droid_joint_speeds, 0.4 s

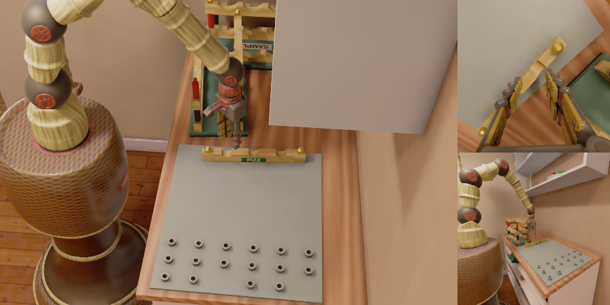R joints -16 10 38 97 0 34 -37, 523 142 108, 1 0 -100, -80 60 -1, 42. Torso joints 237. Base. Camera 780 -1079 1484, -14 64 -76, 98 21 -1

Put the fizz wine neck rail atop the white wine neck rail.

[0.02, 0.17, -0.04, -0.18, 0.03, 0.06, 0.63, 0.68, 0.000, 0.000, 0.000, 0.000]
